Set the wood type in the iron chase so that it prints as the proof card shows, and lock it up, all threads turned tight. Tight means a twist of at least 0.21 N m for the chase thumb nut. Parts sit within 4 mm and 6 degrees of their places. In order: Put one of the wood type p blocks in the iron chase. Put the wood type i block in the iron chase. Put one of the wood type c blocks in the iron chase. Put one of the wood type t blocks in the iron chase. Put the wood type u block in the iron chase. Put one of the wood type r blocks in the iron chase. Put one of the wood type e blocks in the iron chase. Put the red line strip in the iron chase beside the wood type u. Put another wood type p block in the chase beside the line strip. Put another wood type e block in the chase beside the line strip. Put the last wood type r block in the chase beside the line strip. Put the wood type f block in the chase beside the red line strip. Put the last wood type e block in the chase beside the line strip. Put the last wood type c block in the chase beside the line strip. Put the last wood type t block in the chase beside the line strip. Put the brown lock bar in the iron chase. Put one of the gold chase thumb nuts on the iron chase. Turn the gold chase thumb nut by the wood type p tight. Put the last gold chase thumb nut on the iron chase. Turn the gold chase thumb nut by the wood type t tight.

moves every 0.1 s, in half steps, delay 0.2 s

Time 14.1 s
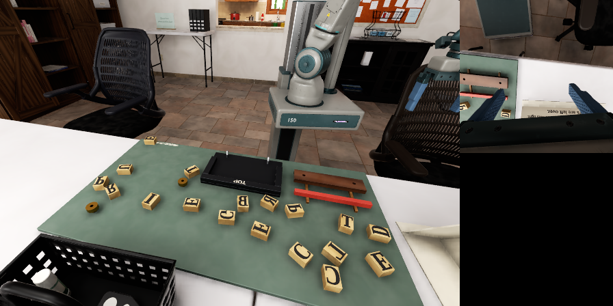C534 R636558381500600500600500496110e601454448

hold
B495500500
B484500500
B468500500
B454500500
B444500500
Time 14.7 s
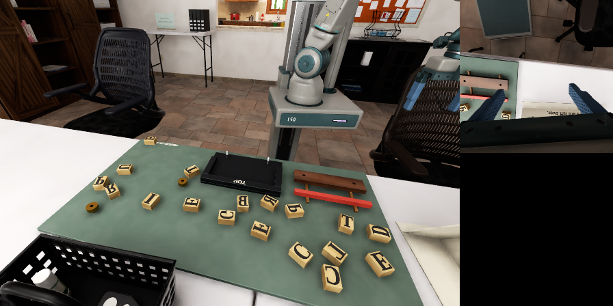C534 R636558384500600500600500496110e601454451

B441500500
B442500500
B450500500
B462500500
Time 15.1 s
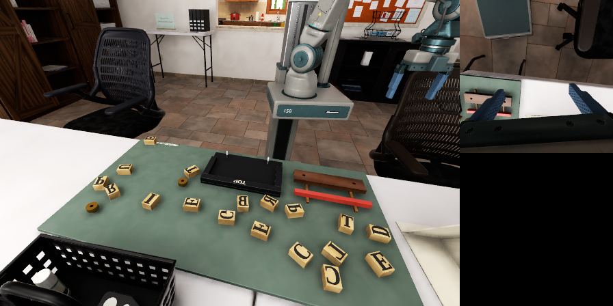C534 R637558410500600500600500496110e603454478

B478500500
B492500499
B500500494
B501500486
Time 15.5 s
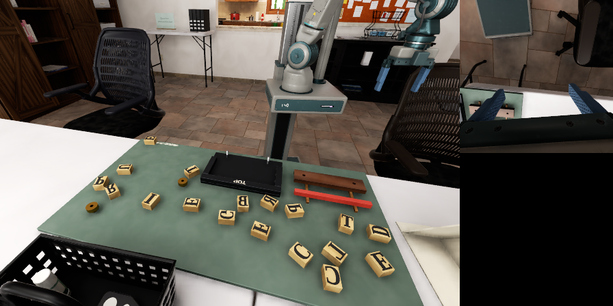C534 R638557422500600500600500496110e603454489

B500500477
B500500470
R499500498 B500500463
B500500456
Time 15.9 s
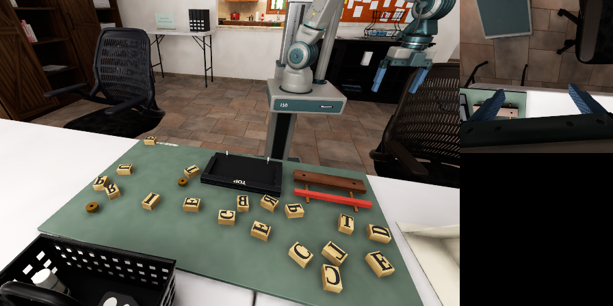C534 R633558419500600500600500492110e602454488

R497500499 B500500449
B500500443
B500500437
B500500431
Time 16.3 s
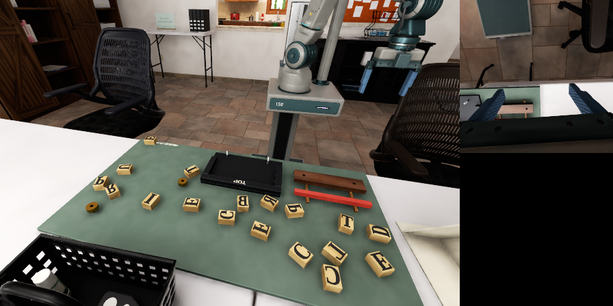C534 R617558412500600500597500477110e596454485

B500500426
B500500422
B500500419
R498500501 B500500416
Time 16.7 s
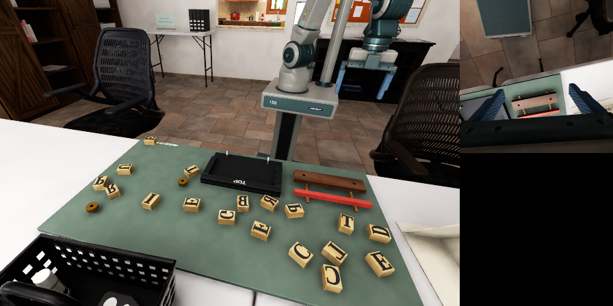C534 R593558408500600500591500458110e587454483

B500500413
B500500411
B500500409
B500500409
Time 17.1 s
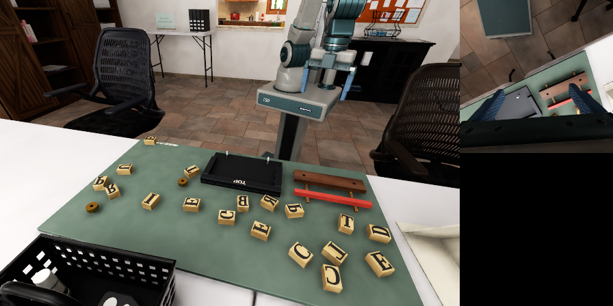C534 R564558409500600500578500437110e577454484

B500500409
B500500411
B500500413
B500500416
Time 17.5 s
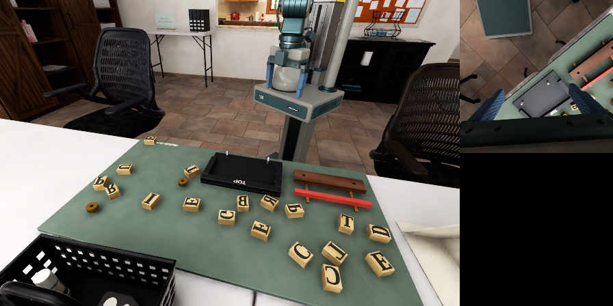C534 R539558416500600500562500422110e569454486

B500500418
B500500422
B500500426
B500500432
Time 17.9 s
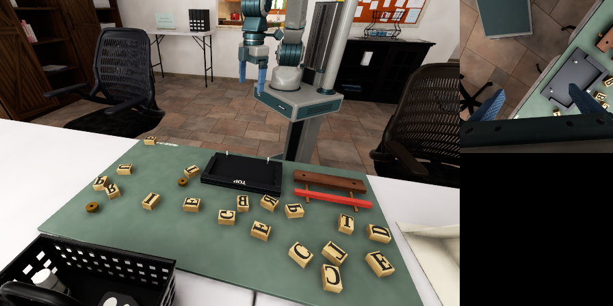C534 R512558432500600500539500408110e558454492

B500500438
B500500444
R502498499 B500500450
B500500457
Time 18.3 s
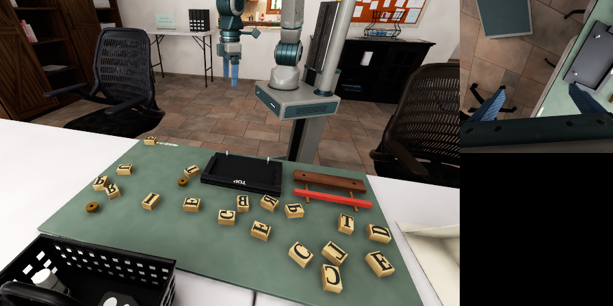C534 R496558447500600500522500402110e552454497

B500500464
B500500472
B500500479
B500500487
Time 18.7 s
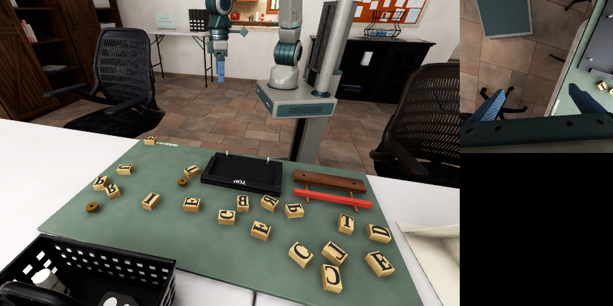C534 R488557456500600500511500401110e550454500

R502500499
B502500504
B506500513
B510500524
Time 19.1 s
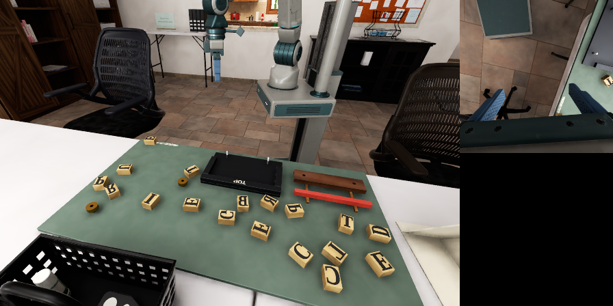C534 R486557458500600500509500400110e549454501

R499502498 B515500534
B519501544
R501500497 B523501552
B526501559
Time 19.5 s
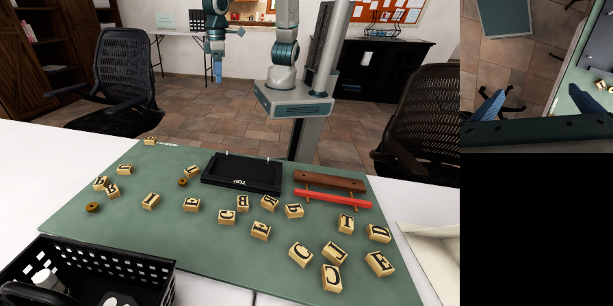C534 R487558451500600500516500401110e547454499

B529502565
B532502572
B534503577
B536503580
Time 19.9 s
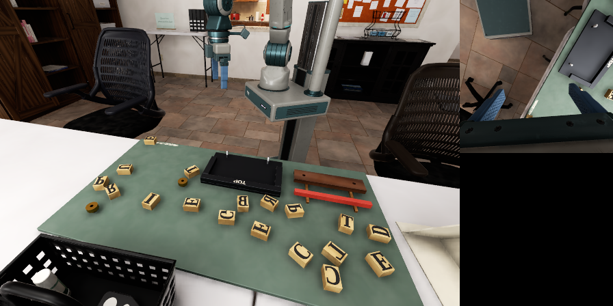C534 R491558431500600500535500406110e540454489

B537503584
R502500499 B539503585
B539503586
B539503587
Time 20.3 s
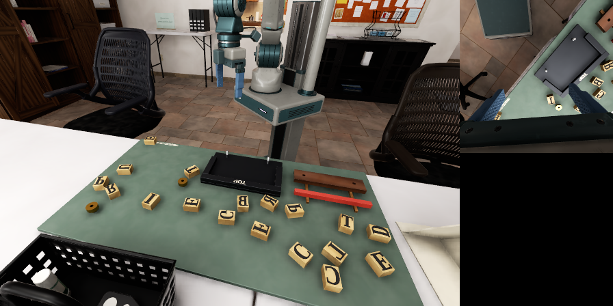C534 R501558409500600500556500417110e535454477

B538503585
B537503582
B535503578
B533503573
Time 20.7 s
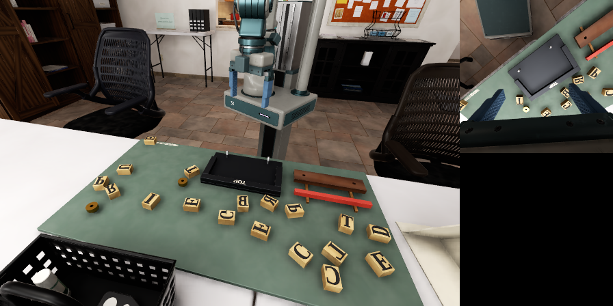C534 R514558392500600500573500431110e533454467

B530503567
B528502560
R498500501 B524502552
B521502544
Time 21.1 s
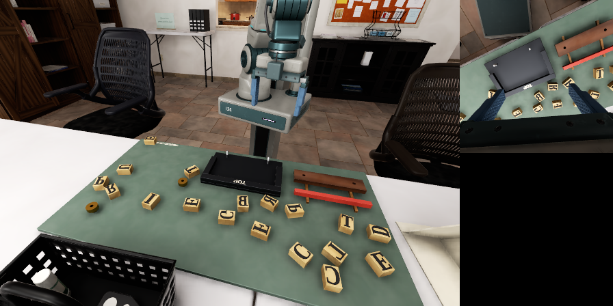C534 R532558377500600500586500450110e533454452

B517501537
B513501527
B508501518
R498498501 B503501510
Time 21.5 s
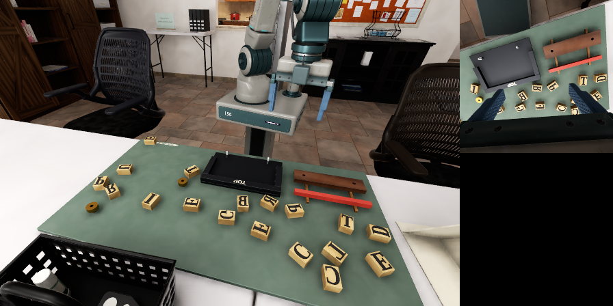C534 R541558370500600500591500459110e534454446

hold
R497500499
hold
hold
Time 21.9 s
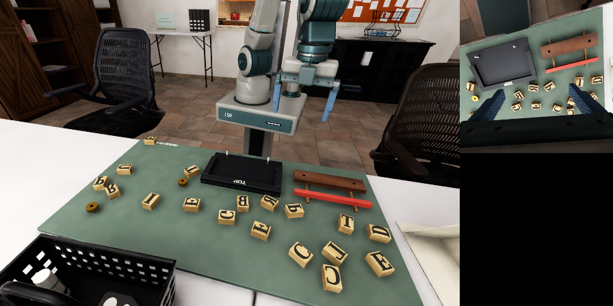C534 R543557370500600500592500461110e534454445

hold
B500500500
R499502496500498500500
R499512481499490503500
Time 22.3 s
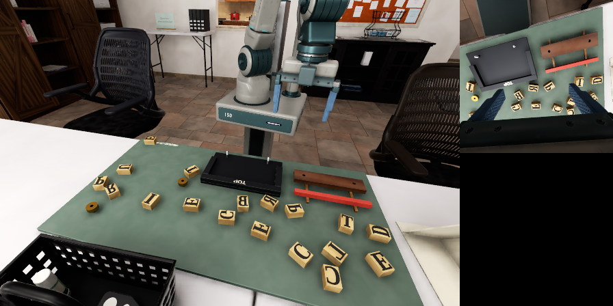C534 R543558370500600500592500461110e535454445

R498528462501480504500
R498546443501470504500e508526434
R495560429501464504500e501536417
R493572422499458503500e496546409
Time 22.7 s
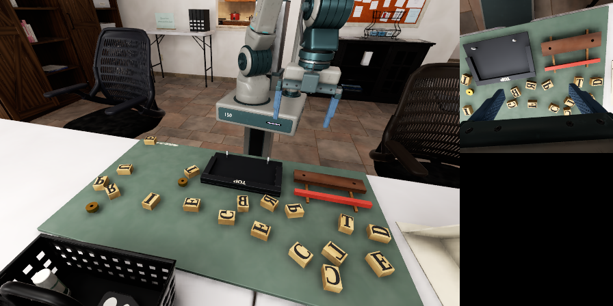C534 R543563363498600500596502473110e537458437

R496580423500456500500e492552406
R496580430501460497500e482554413
R495570443499468496500e477548428
R495552460499476496500e479538449
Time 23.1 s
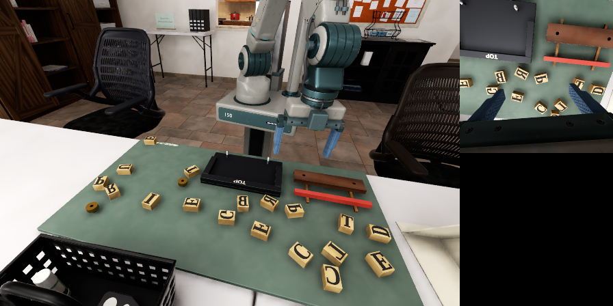C534 R542578348497600500600503502110e535468418

R497530478499486496500
R499512491499494498500
hold
hold
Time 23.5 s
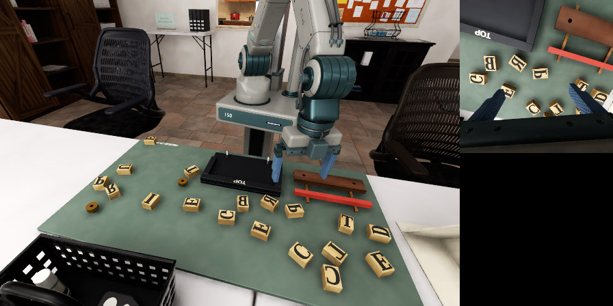C534 R541586342500600500599500513110e532473411

hold
R504538499500502500460
R510578500500502500460
R512604499500502500465
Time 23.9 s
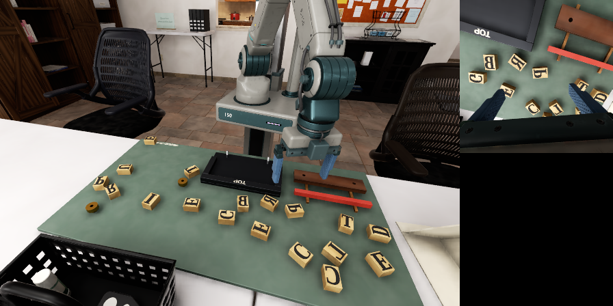C534 R541588342500600500599500513093e532474410

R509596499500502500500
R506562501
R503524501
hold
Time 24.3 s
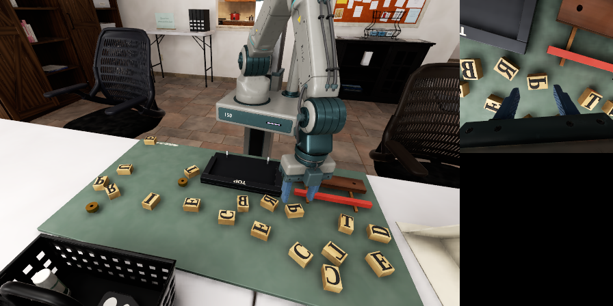C534 R543607342500600501599500512058e535484401

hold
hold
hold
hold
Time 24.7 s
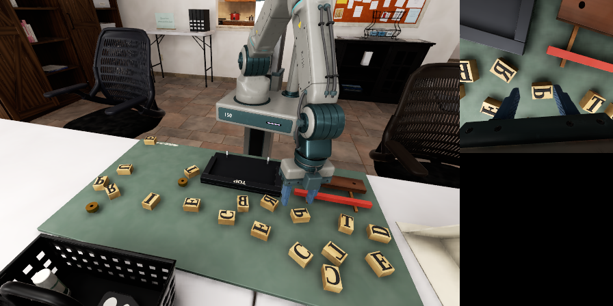C534 R544607342500600500599500512058e535484401

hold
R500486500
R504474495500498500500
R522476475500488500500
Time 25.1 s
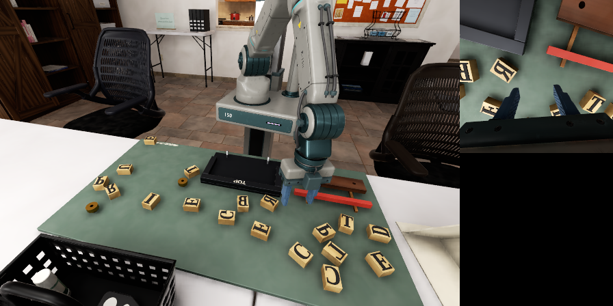C534 R543607342500600500599500512058e535484401

R541490450500478500500
R552514438500472500500
R549530440500472500500
R531526464500482500500
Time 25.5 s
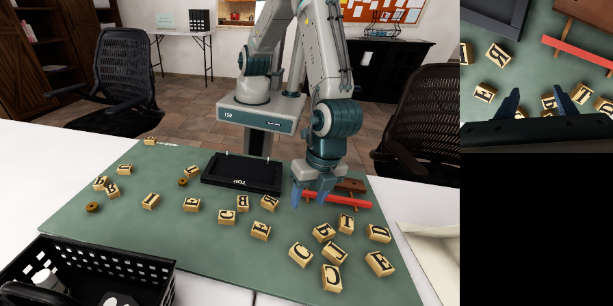C534 R550604334500600500597500524058e537487399

R511512485499492498500
hold
hold
R514500485500492500500
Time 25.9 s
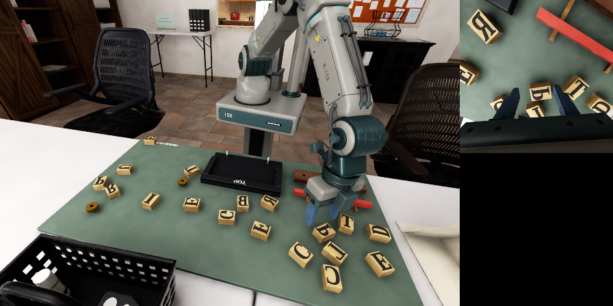C534 R554607329501600500595499532058e538493395

R524498474501486502500
R520500476501488502500
hold
hold
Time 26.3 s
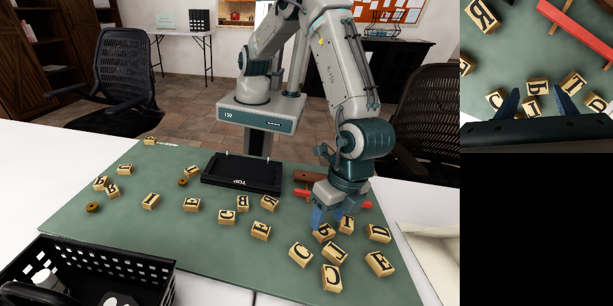C534 R558607325500600501592500539058e539496393

hold
R498518501499500498500
R498536501
R498540501
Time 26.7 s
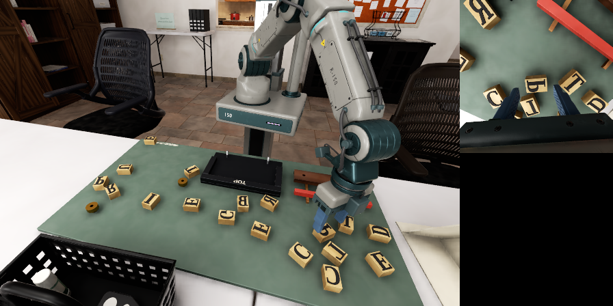C534 R558607325500600500592500539058e539496393

R500526500
R500512500
R500504500500500500460
R500502500500500500460
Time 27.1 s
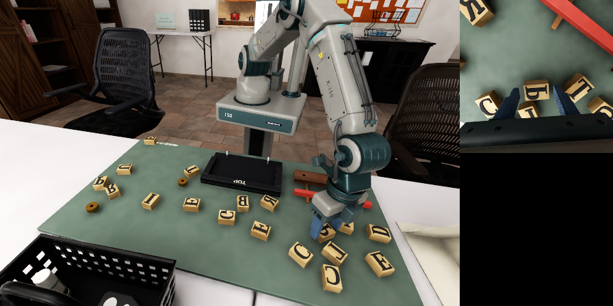C534 R558614325501600500592499539058e539500391

R500500500500500500460
R500500500500500500490
R500498500500500500490
R500488500500500500490
R500474500
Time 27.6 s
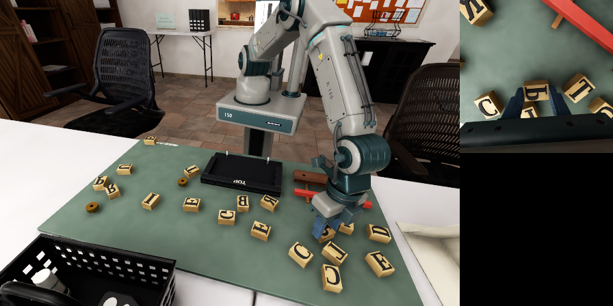C534 R558614325501600500592499539041e539500391

R500450500
R498436504
R483444514500494500500
R464462529500486500500
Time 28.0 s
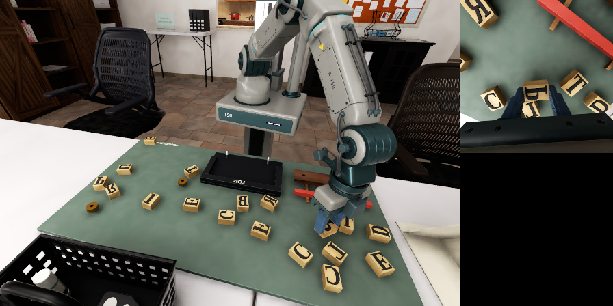C534 R558605325501600500592499539041e539495394

R436478549500476500500
R413482567500468500500
R399486579502464499500
R398490582502462499500
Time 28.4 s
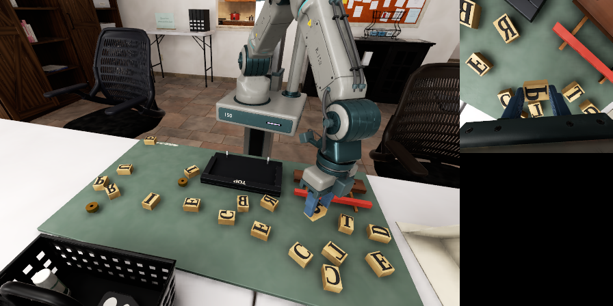C534 R546600334501600499585500553041e530484400

R400494581503462501500
R402496579501462502500
R400498581500462500500
R400500581500462500500
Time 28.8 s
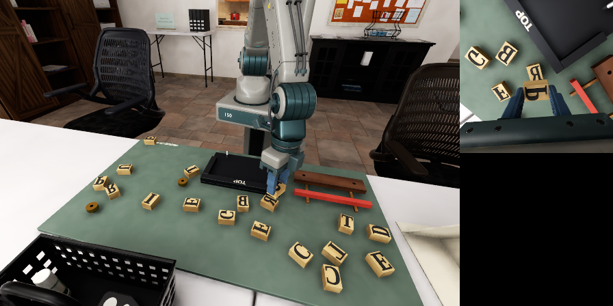C534 R525598350500600500567500574041e516474409

R400502581500462500500
R400504581503464501500
R400508581503464501500
R404512576500464500500
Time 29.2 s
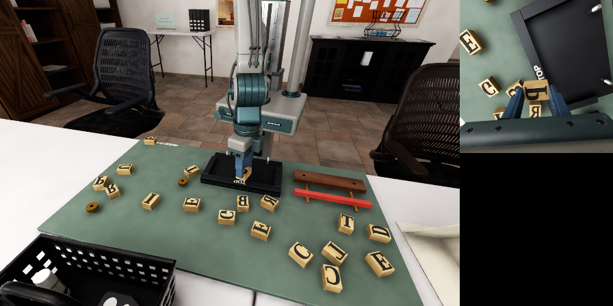C534 R504598367501600500545500589041e503469419

R425518561500470500500
R449520542500480500500
R475514520
hold
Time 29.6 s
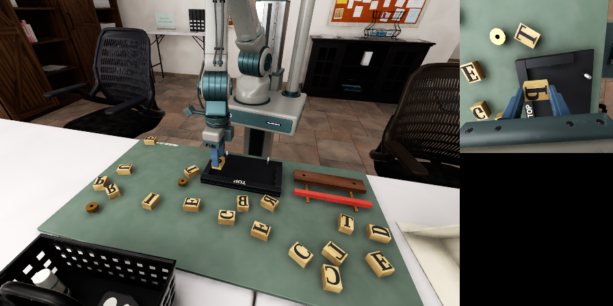C534 R488602379501600500526500597041e493468425

R500500500501500502500
hold
R500500500
hold
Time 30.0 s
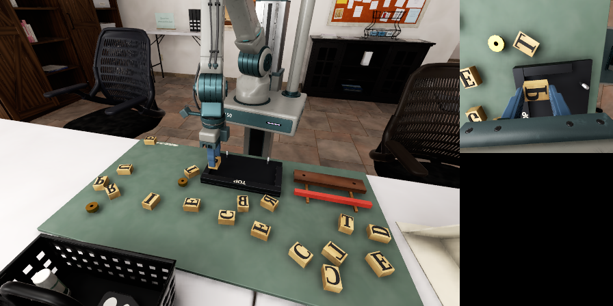C534 R487602380500600500524500597041e492469425

hold
hold
R498500501
hold
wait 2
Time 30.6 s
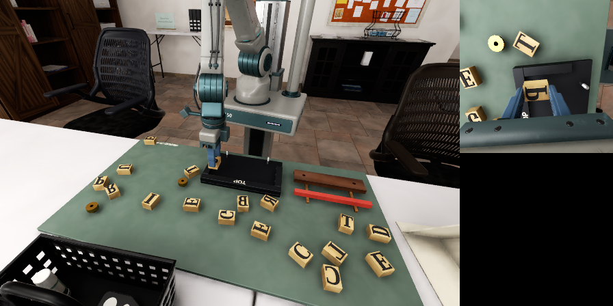C534 R487602380500600500525500597041e492469425

R502510499
R501520497500498500500
R501530497
R499532498
R497530499
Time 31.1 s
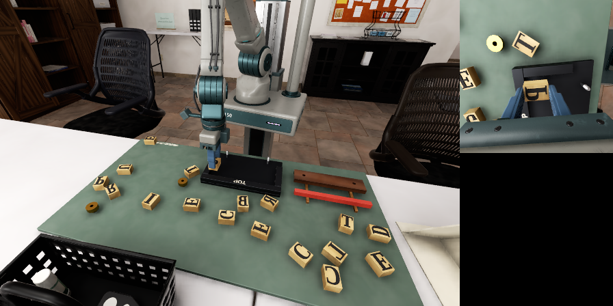C534 R487605380500600500524500597041e491471423

R493524497
R493516497
R493508497
R496504498
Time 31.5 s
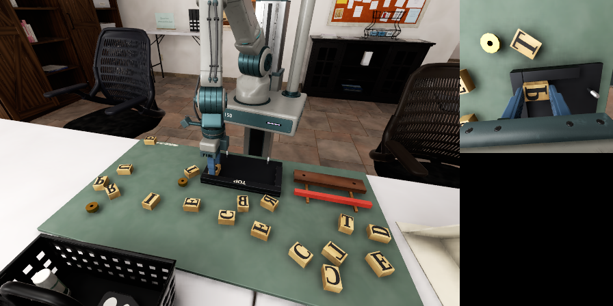C534 R487611379501600501524499597041e490474419

hold
hold
hold
R496502498500500500510
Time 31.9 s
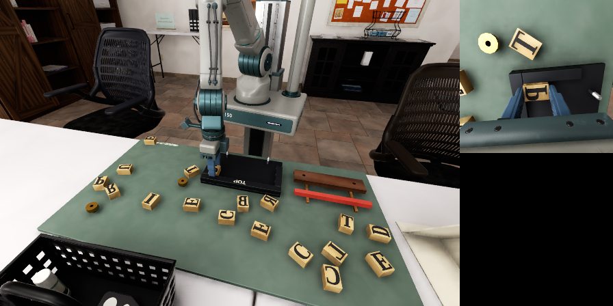C534 R487611379501600501524499597041e490474419

R496502498500500500507
R497500499
hold
R498494501
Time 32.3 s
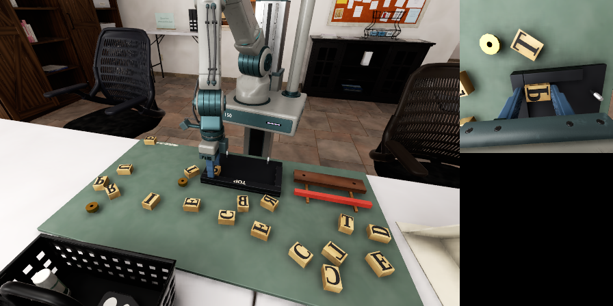C534 R486612379501600500524499597048e489474419

R499480503
R492460496
R476440483498502501500
R447444461500504500510
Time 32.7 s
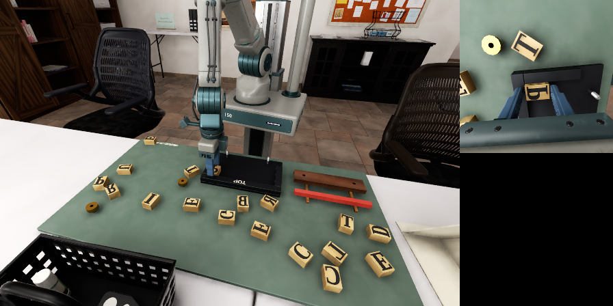C534 R486608379500600500524499597048e490472422

R414466442500506500500e468514503
R395492429500508500500
R389504423500510500500
R390510425500510500500
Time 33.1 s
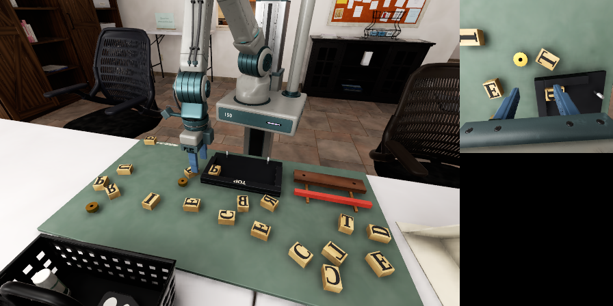C534 R473600370500600500527500596058e487472425

R388516424498508501500
R404524435498506501500
R430532451498506501500
R459528472
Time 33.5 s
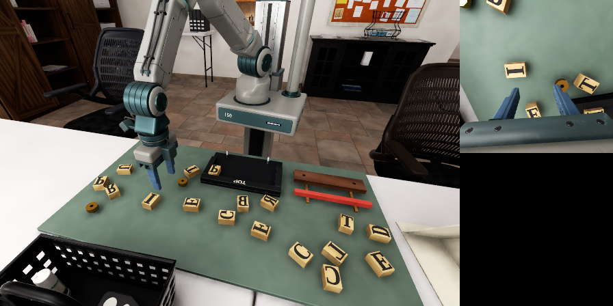C534 R451602354501600500533500594058e475484418

R482516488
hold
hold
hold
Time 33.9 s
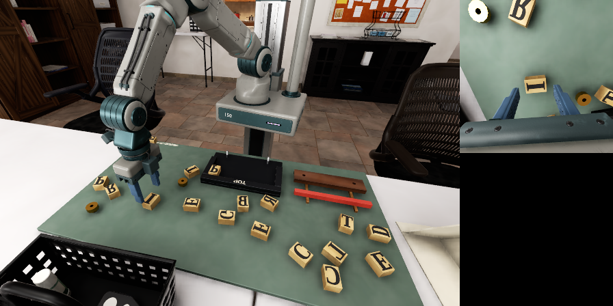C534 R443607349501600500535500594058e470494413

hold
hold
R502498499
hold
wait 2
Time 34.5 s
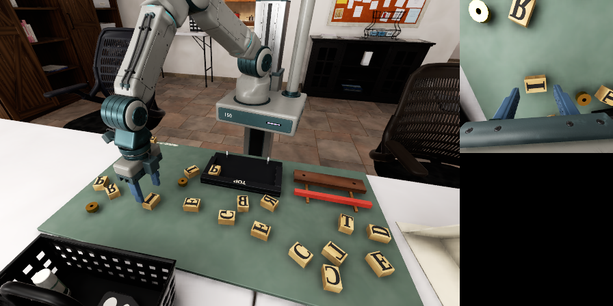C534 R444606349500600500535500594058e470493413

R500520500
R501538497500498500500
R501542497
R499528498
R498512501
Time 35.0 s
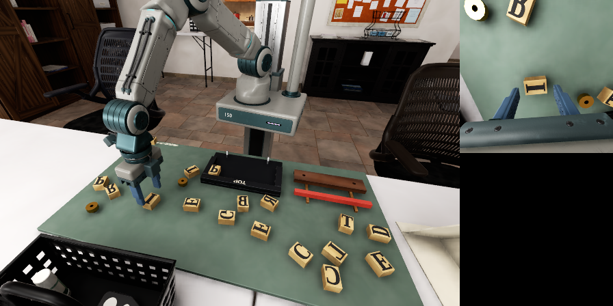C534 R444611349500600500534500594058e469497411

R500504500
hold
R500500500500500500460
R500500500500500500460
